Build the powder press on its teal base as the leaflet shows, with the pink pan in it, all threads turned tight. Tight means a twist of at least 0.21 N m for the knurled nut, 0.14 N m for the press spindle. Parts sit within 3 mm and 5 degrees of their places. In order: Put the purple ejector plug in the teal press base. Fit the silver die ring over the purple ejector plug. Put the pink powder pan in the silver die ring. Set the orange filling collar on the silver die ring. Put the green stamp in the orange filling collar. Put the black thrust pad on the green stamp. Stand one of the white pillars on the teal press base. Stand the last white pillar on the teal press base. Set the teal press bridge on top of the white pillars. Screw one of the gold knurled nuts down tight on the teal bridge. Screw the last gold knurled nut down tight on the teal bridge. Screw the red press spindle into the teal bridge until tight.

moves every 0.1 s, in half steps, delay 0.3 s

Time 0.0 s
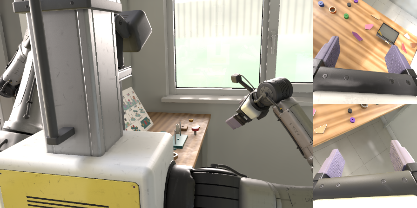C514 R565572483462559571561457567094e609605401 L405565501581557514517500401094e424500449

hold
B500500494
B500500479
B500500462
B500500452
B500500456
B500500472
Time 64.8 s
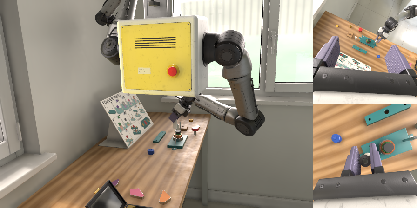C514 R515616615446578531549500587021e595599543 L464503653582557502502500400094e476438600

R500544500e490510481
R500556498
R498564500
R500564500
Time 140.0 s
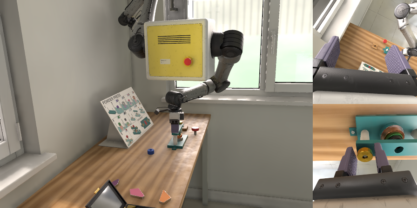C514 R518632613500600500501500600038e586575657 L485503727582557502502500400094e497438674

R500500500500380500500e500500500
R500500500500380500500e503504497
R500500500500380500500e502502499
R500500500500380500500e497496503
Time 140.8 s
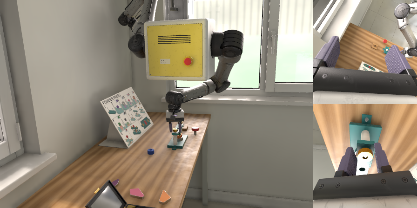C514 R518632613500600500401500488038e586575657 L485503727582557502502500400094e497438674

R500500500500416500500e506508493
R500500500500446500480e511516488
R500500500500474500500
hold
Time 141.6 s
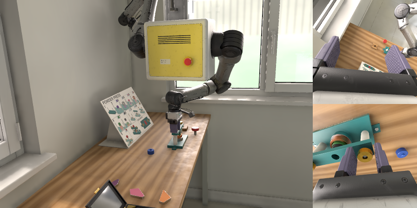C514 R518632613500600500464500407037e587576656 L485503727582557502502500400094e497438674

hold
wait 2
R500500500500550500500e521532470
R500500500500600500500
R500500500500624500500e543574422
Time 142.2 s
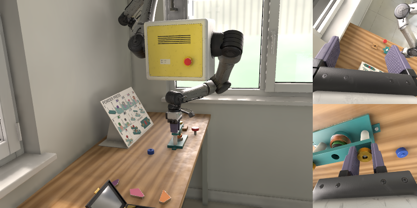C514 R518632613500600500463500407027e587576656 L485503727582557502502500400094e497438674

R500500500500626500500
R500500500500624500500e532568411
R500500500500622500500e522554423
R500500500500622500500e511530453
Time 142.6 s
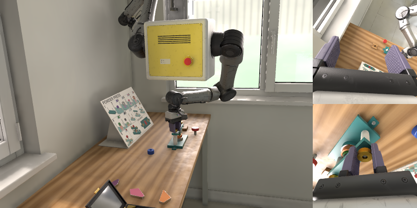C514 R518632613500600500414500449027e592586646 L485503727582557502502500400094e497438674

R500500500500622500500e504510482
R500500500500620500500e503504495
R500500500500620500500e503504497
R500500500500620500500e503502497
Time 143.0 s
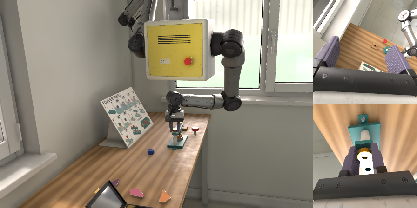C514 R518632613500600500405500533027e596596632 L485503727582557502502500400094e497438674

R500500500500620500500e502502499
R500500500500620500500e502502499
R500500500500620500500e502502499
R500500500500620500500e502500499
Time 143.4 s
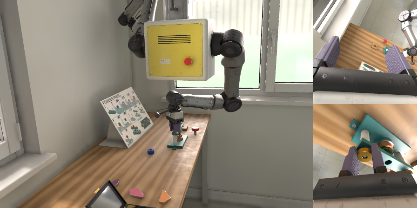C514 R518632613500600500462500592027e597597631 L485503727582557502502500400094e497438674

R500500500500620500500e502500499
R500500500500620500500e503502497
R500500500500620500500e502500500
R500500500500620500500e501496506
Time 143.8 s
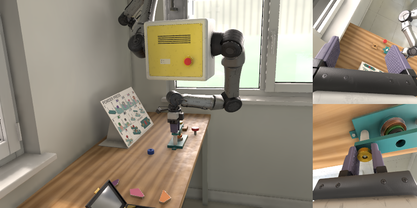C514 R518632613500600500544500590027e597597630 L485503727582557502502500400094e497438674

R500500500500620500500e501496506
R500500500500620500500e501500502
R500500500500622500500e500502498
R500500500500614500500e503508486
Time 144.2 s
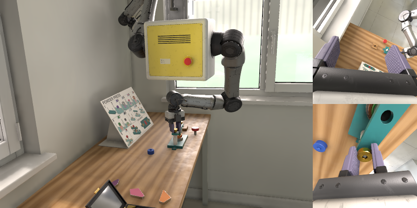C514 R518632613500600500597500526027e597597630 L485503727582557502502500400094e497438674

R500500500500590500500e502506490
R500500500500560500511e502506492
R500500500500530500500
hold
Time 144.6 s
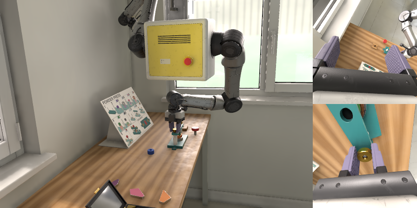C514 R518633613500600500585500447027e597598629 L485503727582557502502500400094e497438674

R500500500500502500500
R500500500500488500500
R500500500500446500500
R500500500500402500500e485450579
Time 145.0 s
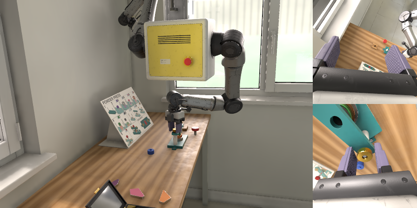C514 R518632613500600500573500432038e597598628 L485503727582557502502500400094e497438674

R500500502500378500500
R501500502500374500500
R500500498500374500500
R500500498500374500500e457424576
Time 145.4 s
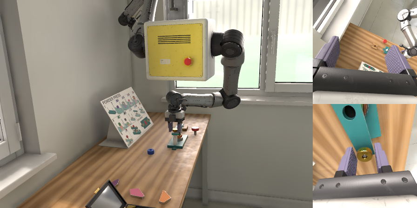C514 R518633613500600500596500471038e596594636 L485503727582557502502500400094e497438674

R500500500500378500500e461436561
R501500502498380500500e480466530
R500500498498380500500e497494505
R500498498500380500500e503502497
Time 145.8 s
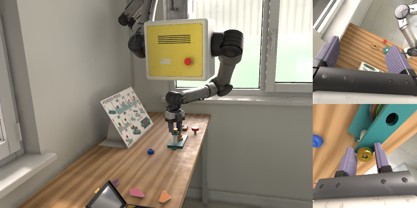C514 R518633613500600501582500557038e589580653 L485503727582557502502500400094e497438674

R500500502500380500500e502502499
R500500502500380500500e499498504
R500500500500380500500e497498503
R500498500500380500500e500500500
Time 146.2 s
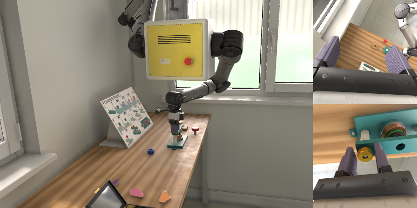C514 R518633613500600500511500599038e586575656 L485503727582557502502500400094e497438674

R500500500500380500500e502500499
R500500500500380500500e500496502
R500500500500380500500e498498501
R500500500500380500500e500502500
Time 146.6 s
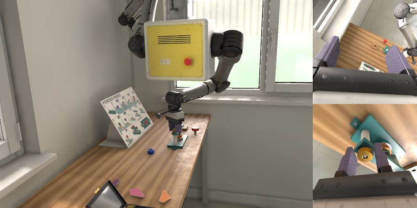C514 R518632613500600500433500574038e586575657 L485503727582557502502500400094e497438674

R500500500500380500500e503504497
R500500500500380500500e500500500
R500500500500380500500e498496501
R500500500500380500500e500498502
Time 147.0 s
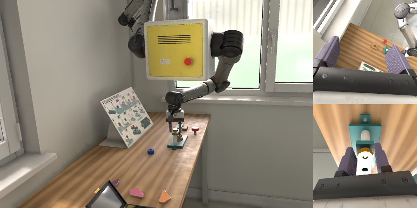C514 R518633613500600500400500498038e586575657 L485503727582557502502500400094e497438674

R500500500500390500500e508510492
R500500500500416500500e514520485
R500500498500446500480e512520484
R500500500500474500500
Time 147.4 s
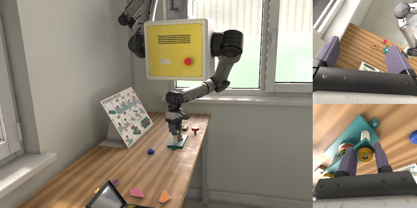C514 R518632613500600500435500424038e585574657 L485503727582557502502500400094e497438674

hold
hold
hold
R500500500
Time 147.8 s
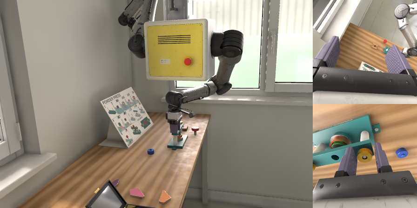C514 R518633613500600500464500407036e587578655 L485503727582557502502500400094e497438674

hold
hold
R500500500500550500500e522534468
R500500500500600500500
R500500500500626500500e542574419
